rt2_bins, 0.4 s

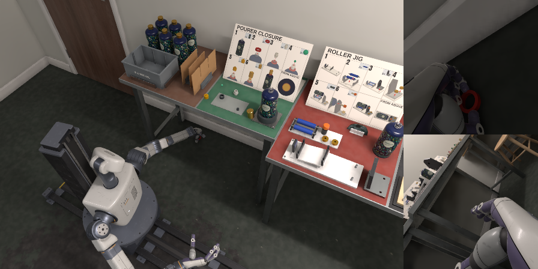R 614 -157 593, 8 99 13, 100 -7 -5, 96, tips 15 -12 123, 21 106 124, 4 106 125, -13 107 122, -28 104 102. L 220 835 -5, 0 0 -100, -5 -100 0, 19, tips 16 -23 106, 17 -70 107, 6 -44 68, -9 -40 60, -21 -40 54. Base. Camera 841 -631 2012, -24 58 -78, 95 30 -6

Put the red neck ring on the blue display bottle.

0 128 128 128 128 128 128 0 128 128 128 128 128 128 128 128 128 128 128 128 128 128 128 128 128 134 128 128 128 245 128 128 128 128 128 128 128 127 126 127 127 127 128 127 127 128 128 128
